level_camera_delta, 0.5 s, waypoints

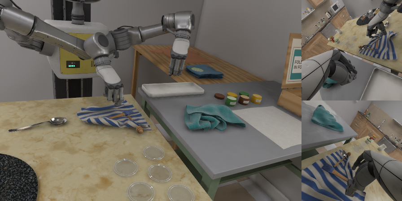R -100 416 802, -1 100 0, 65 1 -76, 20, tips 16 26 122, 17 76 123, 6 47 80, -11 43 71. L 138 311 953, 1 100 9, 10 -9 99, 0, tips 18 -46 133, 26 -57 136, 6 -55 134, -11 -55 131. Base. Camera 1245, 6 44 90, 99 -13 0

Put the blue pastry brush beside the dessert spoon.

R534519517499499499501t500500500i500500500m500500500r500500500 L500500500t500498499i499503500m500500500r500500500
